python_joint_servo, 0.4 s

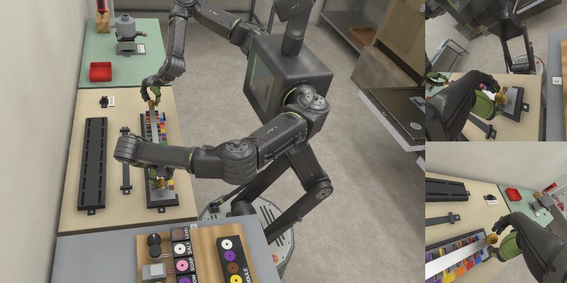R joints 111 44 -126 123 -117 89 -45, 437 -253 101, 0 1 -100, 59 -81 -1, 35, tips 15 22 124, 24 72 125, 7 72 126, -10 40 66, -21 39 59. L joints 93 32 -105 69 -48 91 68, 474 173 102, 0 0 -100, 81 59 0, 35, tips 15 -22 124, 24 -72 125, 6 -72 125, -10 -40 66, -21 -39 60. Torso joints 444. Base. Camera 594 897 947, -27 -69 -67, -96 28 9
right.servo_j([1.931, 0.767, -2.201, 2.147, -2.041, 1.550, -0.784])
right.gripper.move(0.035)
right.move_thumb(0.015, 0.022, 0.124)
right.move_index(0.024, 0.072, 0.125)
right.move_middle(0.007, 0.072, 0.126)
right.move_ring(-0.010, 0.040, 0.066)
right.move_little(-0.021, 0.039, 0.059)
left.servo_j([1.615, 0.561, -1.838, 1.201, -0.845, 1.585, 1.188])
left.gripper.move(0.035)
left.move_thumb(0.015, -0.022, 0.124)
left.move_index(0.024, -0.072, 0.125)
left.move_middle(0.006, -0.072, 0.125)
left.move_ring(-0.010, -0.040, 0.066)
left.move_little(-0.021, -0.039, 0.060)
torso.move(0.444)
base.move(0.000, 0.000, 0.000)

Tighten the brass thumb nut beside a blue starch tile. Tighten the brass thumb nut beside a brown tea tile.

right.servo_j([1.974, 1.116, -2.250, 2.262, -2.331, 1.049, -1.671])
right.move_thumb(0.015, 0.022, 0.125)
left.servo_j([1.690, 0.849, -1.914, 1.579, -0.884, 0.986, 1.947])
left.move_thumb(0.014, -0.023, 0.124)
left.move_index(0.024, -0.071, 0.125)
left.move_ring(-0.010, -0.041, 0.066)
